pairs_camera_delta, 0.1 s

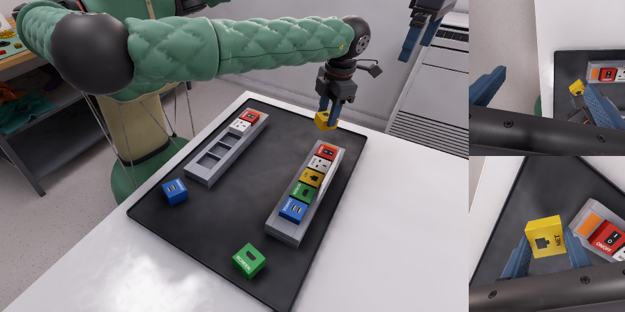R 249 -107 750, 1 72 70, 22 68 -70, 44. L 416 -248 640, 1 72 70, -72 48 -49, 110. Camera 538, -1 -72 -70

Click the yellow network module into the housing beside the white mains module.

R: position x=-42 y=-11 z=-18 rotation rx=+0.3 ry=+15.2 rz=+15.0 grip=-10 | L: position x=+0 y=+0 z=+0 rotation rx=+0.0 ry=+0.0 rz=-0.1
